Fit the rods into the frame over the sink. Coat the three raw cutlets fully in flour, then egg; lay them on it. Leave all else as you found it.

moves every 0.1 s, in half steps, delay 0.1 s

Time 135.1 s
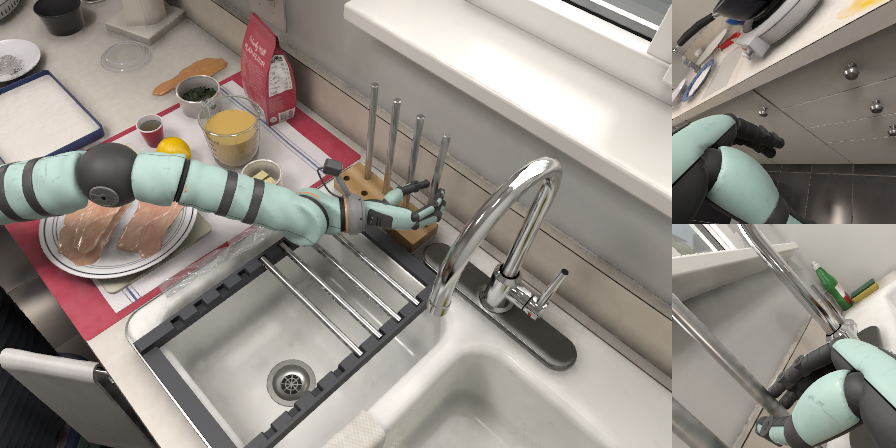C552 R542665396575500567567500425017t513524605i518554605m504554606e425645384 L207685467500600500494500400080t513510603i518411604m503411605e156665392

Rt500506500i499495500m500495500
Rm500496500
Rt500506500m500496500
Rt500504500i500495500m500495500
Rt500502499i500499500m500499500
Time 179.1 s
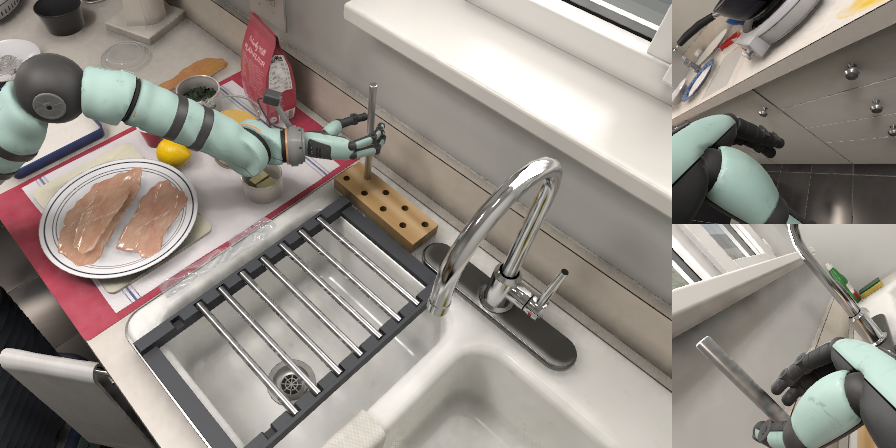C552 R518655423574500567567500426026t513520604i518559605m503559605e409620400 L207685467500600500494500400080t513510603i518411604m503411605e156665393

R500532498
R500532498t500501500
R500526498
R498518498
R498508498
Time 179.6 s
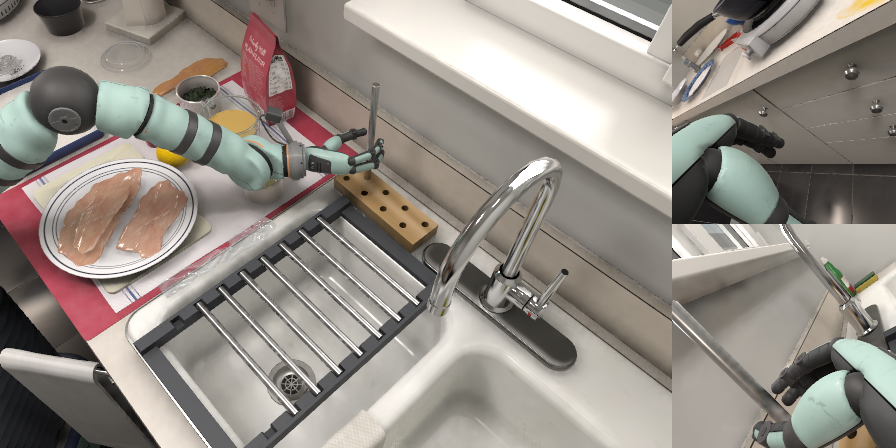C552 R519663423574500567567500426026t513520604i518559605m503559605e412624399 L207685467500600500494500400080t513510603i518411604m503411605e156665393

R500502498
hold
hold
hold
hold
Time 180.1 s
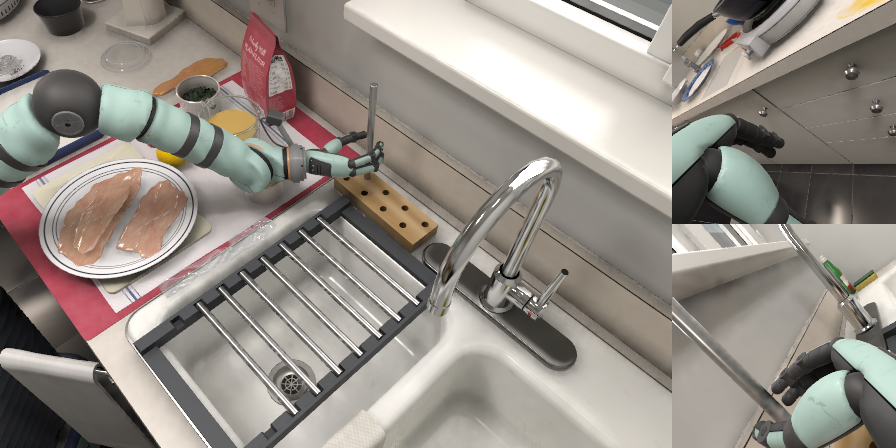C552 R519664423574500567567500426026t513520604i518559605m503559605e413625398 L207685467500600500494500400080t513510603i518411604m503411605e156665393

R497496496i500501500
R495496495t500505499i500498500m501499500
Rt500502500i500499500m500498500
Rt500502500i500499500m500499500
Rt501507498i500496499m500497499
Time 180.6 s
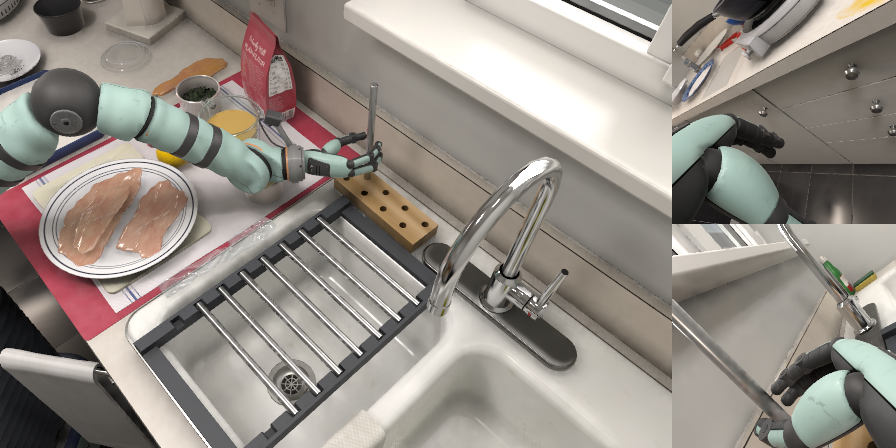C552 R518664423574500567567500426022t513523604i518558605m503558605e413624398 L207685467500600500494500400080t513510603i518411604m503411605e156665393

Rt500499500i500501500m501500500
Rt500505499i500497500m500498500
Rt500508498i500495499m500497499
Rt501512497i500493498m500496499
Rt500497501i500501501m500500501
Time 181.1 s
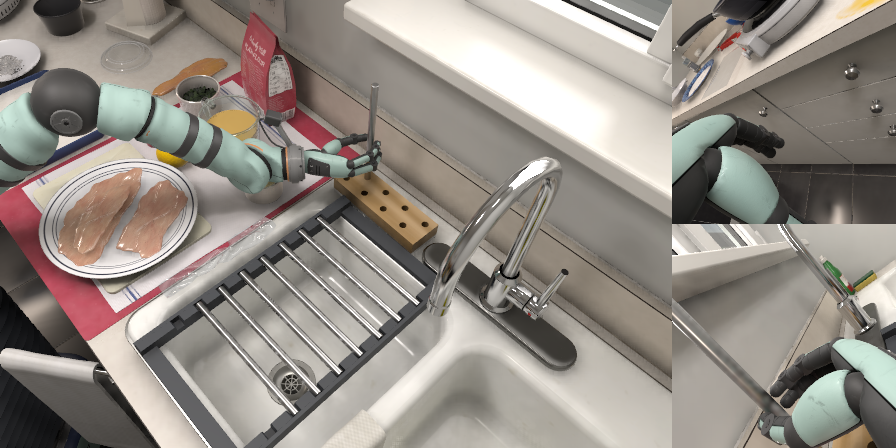C552 R518664423574500567567500426012t513529603i518554604m503555604e413624398 L207685467500600500494500400080t513510603i518411604m503411605e156665393

Rt499490502m500503501
Rt499488503i500504502m500503501
Rt500494501
hold
Rt500501500
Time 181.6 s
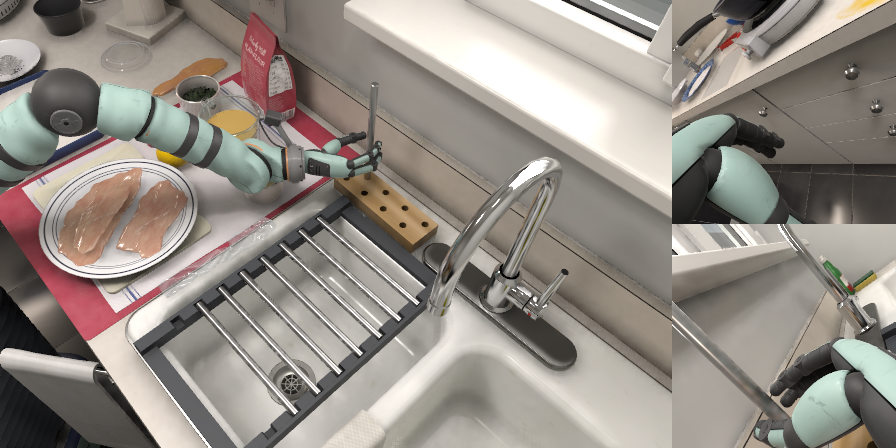C552 R518664423574500567567500426023t513521605i518557606m504557605e413624398 L207685467500600500494500400080t513510603i518411604m503411605e156665393

Ri500499499
hold
hold
hold
hold
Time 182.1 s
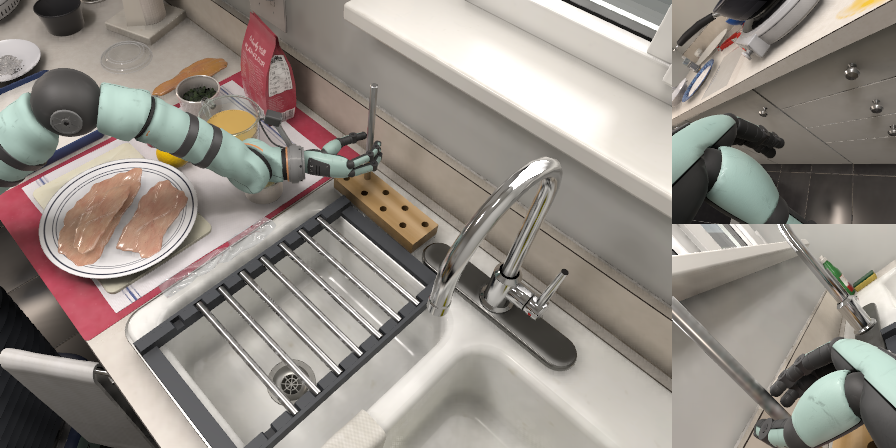C552 R518664423574500567567500426022t513522605i518556605m504557605e413624398 L207685467500600500494500400080t513510603i518411604m503411605e156665393

hold
hold
hold
hold
R500496498
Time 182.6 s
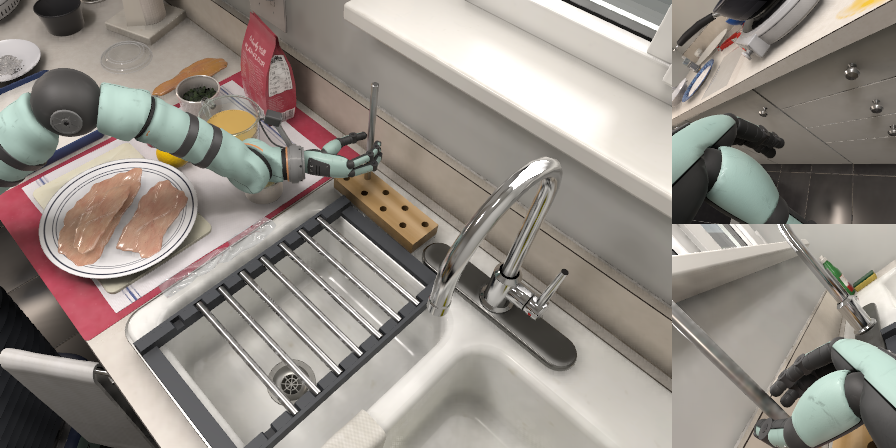C552 R518664423574500567567500426022t513522605i518556605m504557605e413624398 L207685467500600500494500400080t513510603i518411604m503411605e156665393

hold
R500498498
hold
R500496498
hold
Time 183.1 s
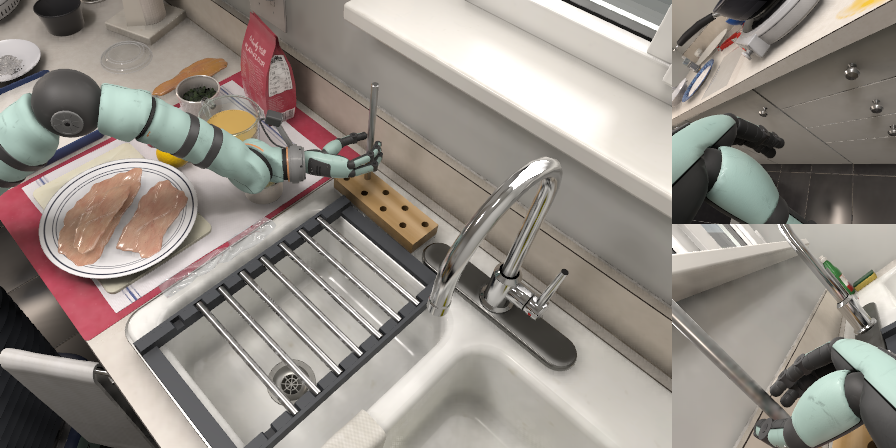C552 R518665423574500567567500426022t513522605i518556605m504557605e413624398 L207685467500600500494500400080t513510603i518411604m503411605e156665393

hold
hold
hold
hold
hold
hold
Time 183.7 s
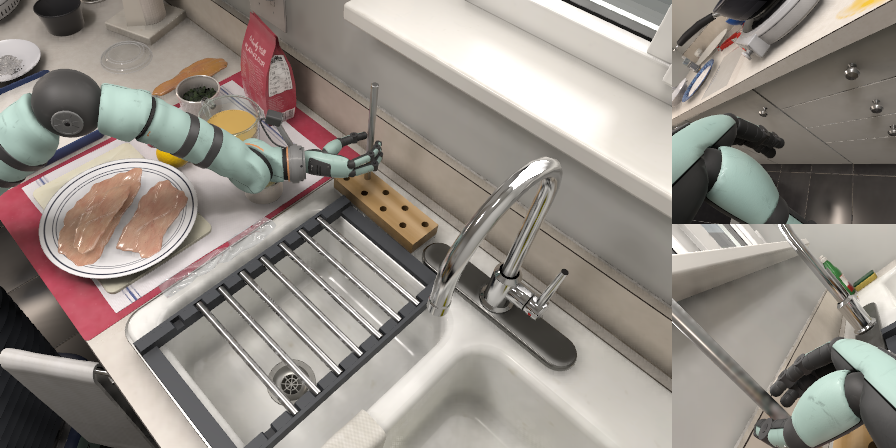C552 R518664423574500567567500426022t513522605i518556605m504557605e413624398 L207685467500600500494500400080t513510603i518411604m503411605e156665393

Rt500506500i500496500m500495500
hold
Rt500506500m500495500
Rt500506500i500496500m500495500
Rt500505500i500496500m500495500
Rm500497500
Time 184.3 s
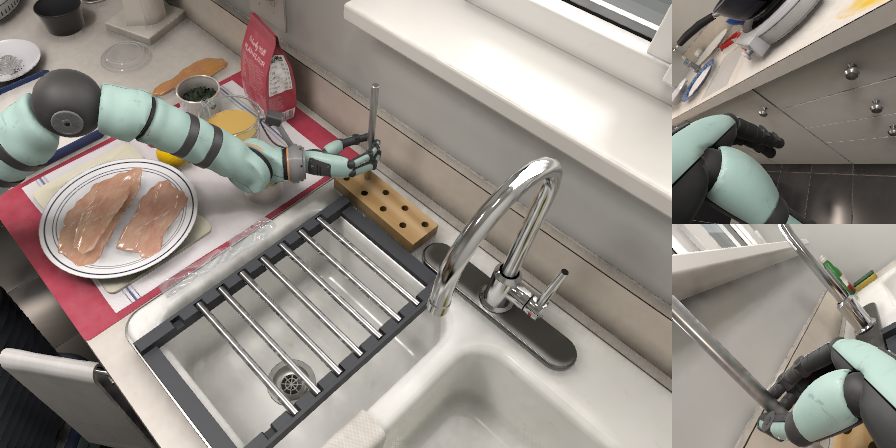C552 R518664423574500567567500426011t513528605i518552605m504551605e413624398 L207685467500600500494500400080t513510603i518411604m503411605e156665393

Rt500503499i499500500m500499499
Rt501509497i500497499m500497499
Rt501515494i499493497m500495497
Rt502518493i500490496m500493497
hold
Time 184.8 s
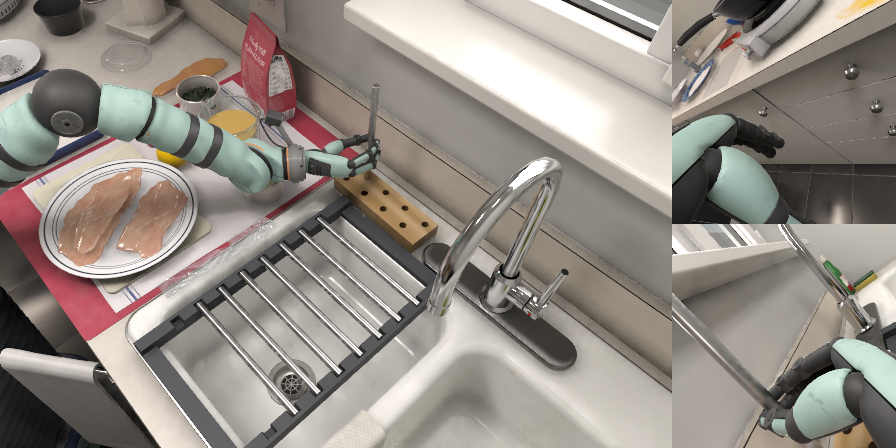C552 R518664423574500567567500426007t513531605i518551605m503550606e413624398 L207685467500600500494500400080t513510603i518411604m503411605e156665393

hold
R498496500t501516494
R496496501
hold
hold
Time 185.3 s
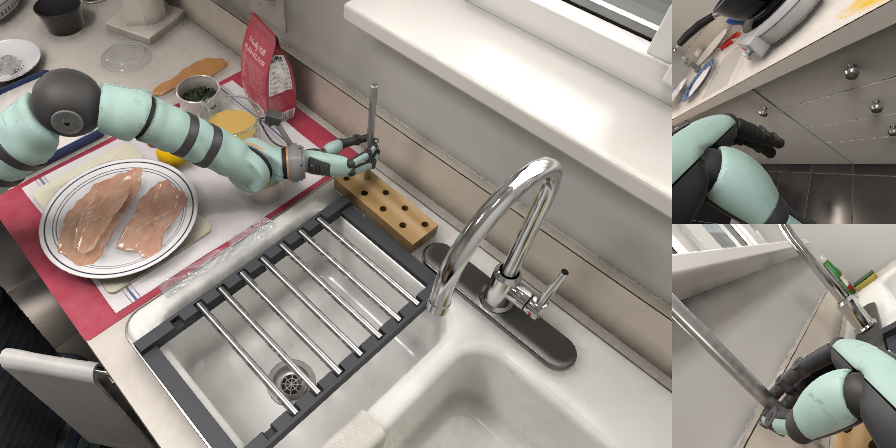C552 R518664423574500567567500426006t513531604i518550605m503550605e413624398 L207685467500600500494500400080t513510603i518411604m503411605e156665393

hold
Rt501508498i499495499m500496499
Rt501500500i500499500m500499500
Rt500499500i500501500m500501500
Rt500499500i500502500m500502500
Rt500499500i500503500m500503500
Rt500498500i500503500m500503500
Rt500494500i500505500m500505500
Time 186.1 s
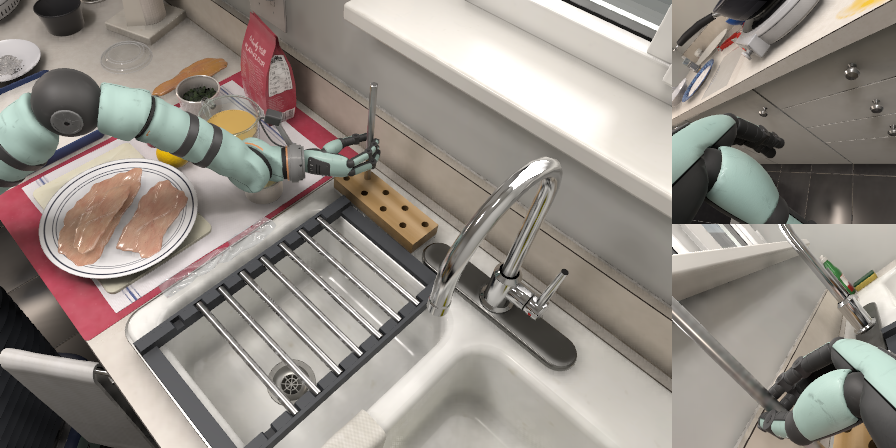C552 R518664423574500567567500426011t513528605i518552605m503552606e413624398 L207685467500600500494500400080t513510603i518411604m503411605e156665393

Rm500503499
Ri500502500
hold
hold
hold
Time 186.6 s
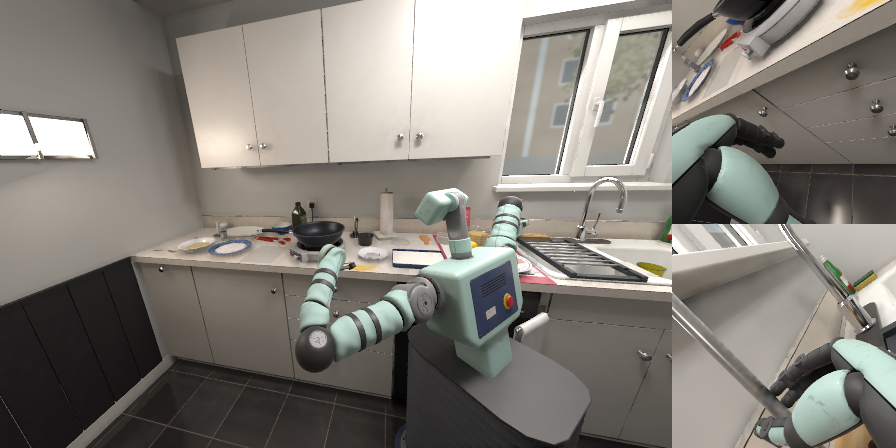C516 R766600579525500597597500475021t512523605i518556605m503556605e693560500 L483621443500600500550500414080t513510603i518411604m503411605e482601353

hold
hold
hold
hold
hold
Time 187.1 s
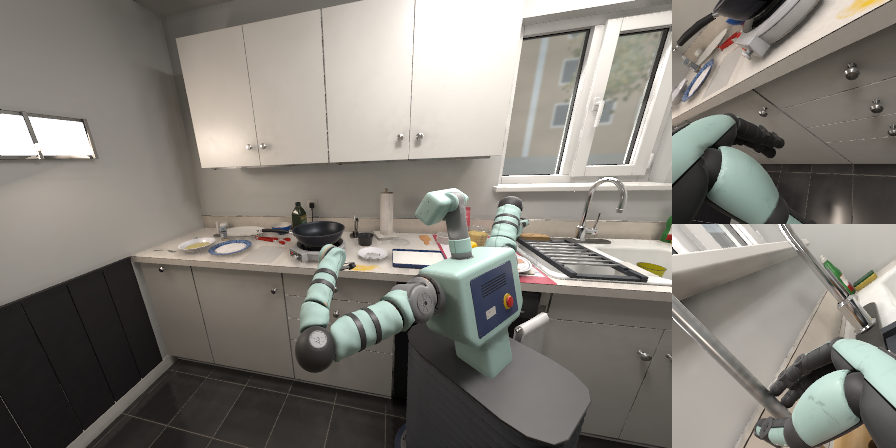C516 R766600579525500597597500475021t512523605i518556605m503556605e693560500 L483621443500600500550500414080t513510603i518411604m503411605e482601353

R502496496
R502496494
hold
hold
hold
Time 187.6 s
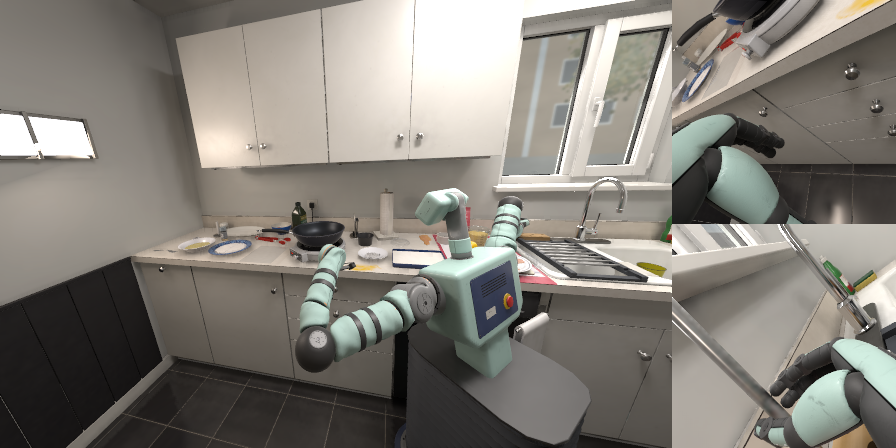C516 R767600579525500597597500475021t512523605i518556605m503556605e693560500 L483621443500600500550500414080t513510603i518411604m503411605e482601353

hold
hold
hold
hold
Rt500506499i500497500m500497500
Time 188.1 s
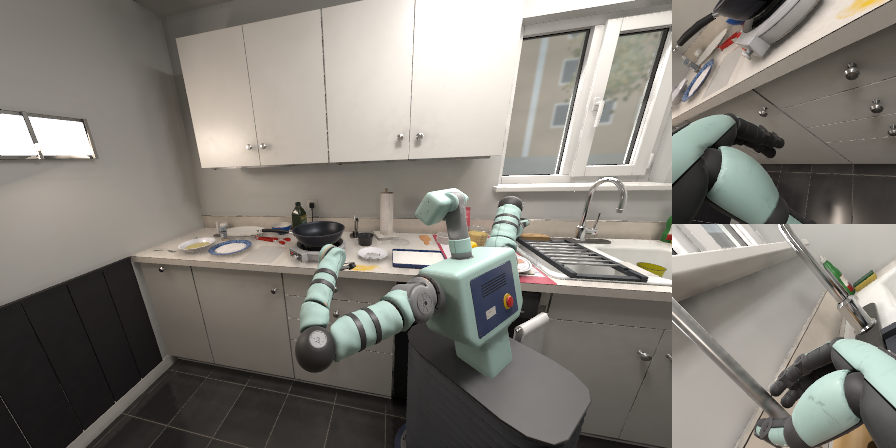C516 R767600579525500597597500475021t512523605i518556605m503556605e693560500 L483621443500600500550500414080t513510603i518411604m503411605e482601353

Rt500507499i500496500m500496500
Ri500496500m500496500
Rt500504500i500496500m500496500
Rt500503500i500496500m500496500
Rt500498500i500495500m500495500
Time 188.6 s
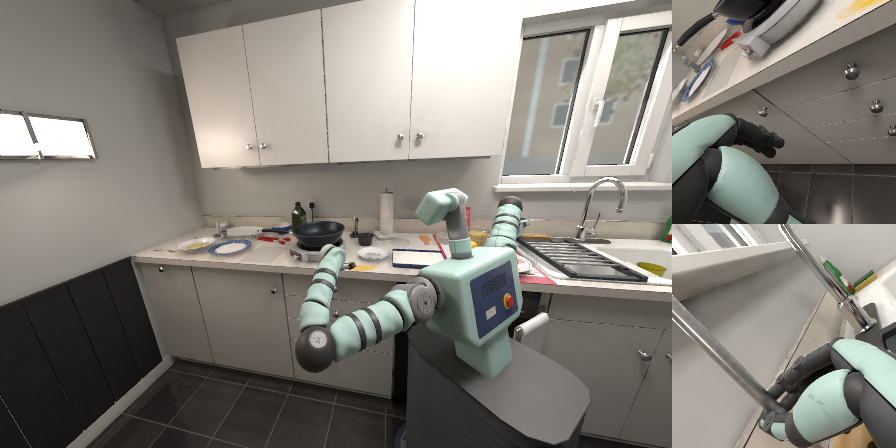C516 R767600579525500597597500475010t513529604i518552605m503552605e693560500 L483621443500600500550500414080t513510603i518411604m503411605e482601353

Rt500501500i500499500m501500500
Rt501508497i499497498m501499499
Rt502516495i499494497m501498498
Rt502517494i499491497m500496498
Rm500495498
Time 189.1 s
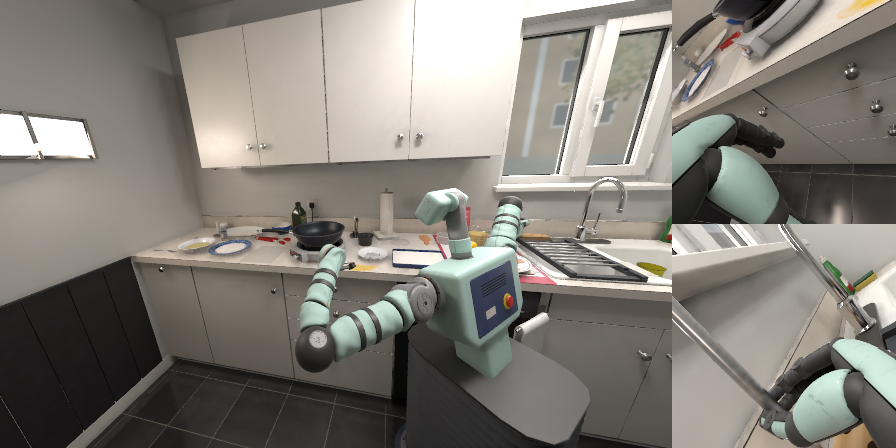C516 R767600579525500597597500475008t513530604i518550605m504551605e693560500 L483621443500600500550500414080t513510603i518411604m503411605e482601353

Rt501514495i500490497
hold
hold
hold
R499496497
R499490497
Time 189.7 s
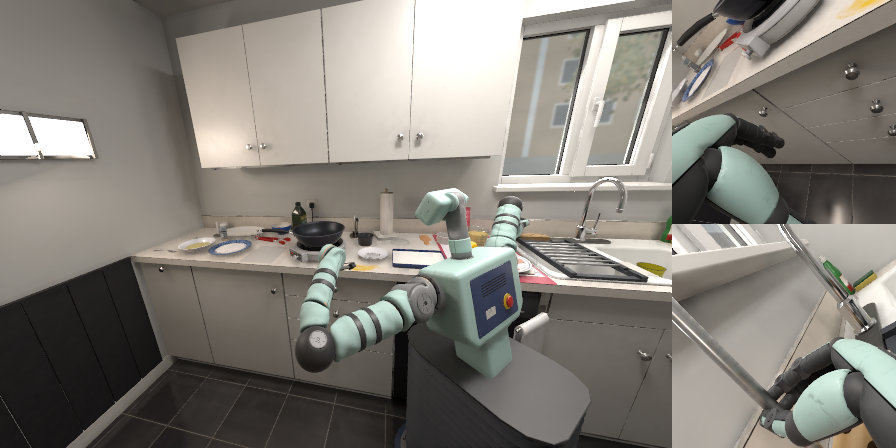C516 R767600579525500597597500475007t513531604i518550605m504551605e693560500 L483621443500600500550500414080t513510603i518411604m503411605e482601353

R499484497
R499482497
R499480497
R499470497
R499462497
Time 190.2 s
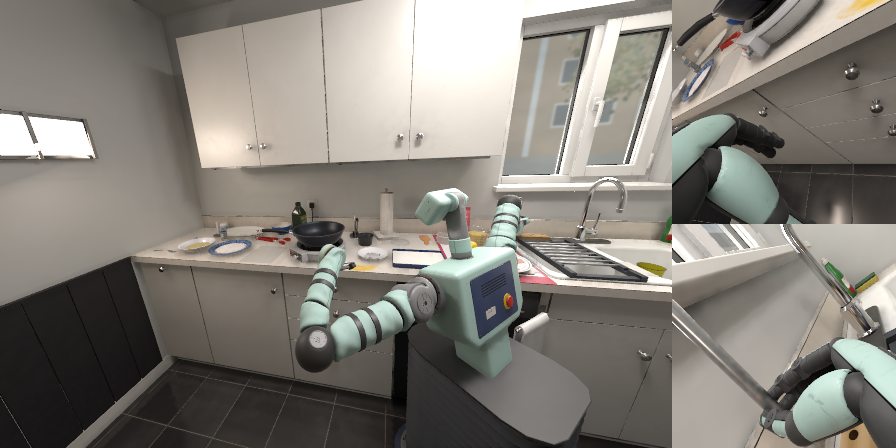C516 R766597579525500597597500475007t513531604i518550605m504551605e691559500 L483621443500600500550500414080t513510603i518411604m503411605e482601353

R502462496
R501464498
R501476498
R499486497
hold
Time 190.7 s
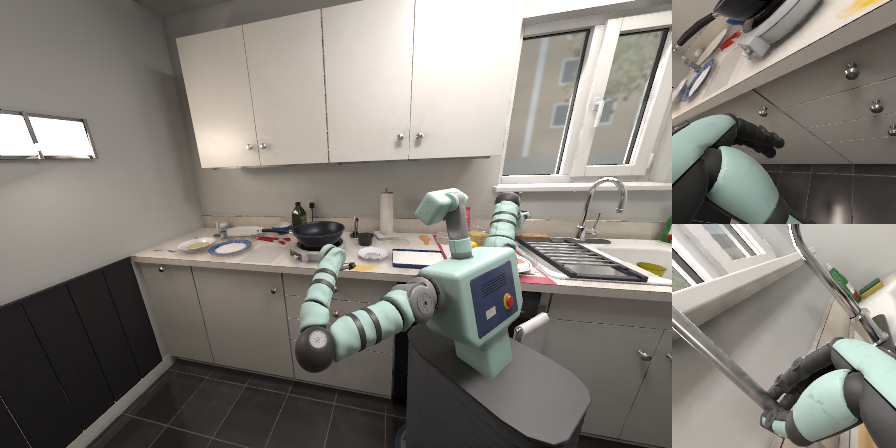C516 R767589579525500597597500475007t512531604i519550605m504551605e688555499 L483621443500600500550500414080t513510603i518411604m503411605e482601353

hold
hold
R506496468
R512494438
R511492425496498498500t503514495
R511494420491494494500
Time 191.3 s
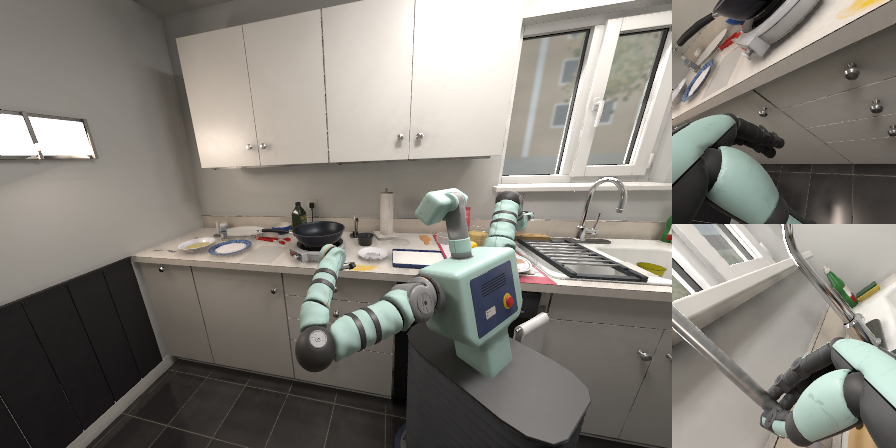C516 R768589572525500597597500475007t512531604i519550605m504551605e687552497 L483621443500600500550500414080t513510603i518411604m503411605e482601353

R511498420484486487500
R511504420474478479500
R509508419469476476500
R507508419468476478500
R506506421468474478500
